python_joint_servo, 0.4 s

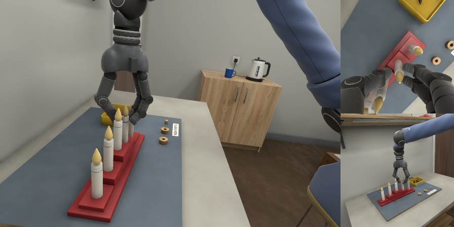R joints 137 13 -131 86 -67 47 -56, 828 -69 980, 0 0 -100, -85 -52 0, 20, tips 0 -22 177, 15 21 178, -15 21 178. Torso joints 403. Camera 738 411 1198, -5 -92 -38, -99 1 12
arm.servo_j([2.394, 0.229, -2.284, 1.501, -1.164, 0.825, -0.974])
arm.gripper.move(0.020)
arm.move_thumb(0.000, -0.022, 0.177)
arm.move_index(0.015, 0.021, 0.178)
arm.move_middle(-0.015, 0.021, 0.178)
torso.move(0.403)

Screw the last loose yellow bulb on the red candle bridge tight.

arm.servo_j([2.441, 0.199, -2.372, 1.526, -1.039, 0.871, -1.451])
arm.gripper.move(0.000)
arm.move_thumb(0.000, -0.011, 0.177)
arm.move_index(0.015, 0.017, 0.178)
arm.move_middle(-0.015, 0.012, 0.178)
torso.move(0.404)
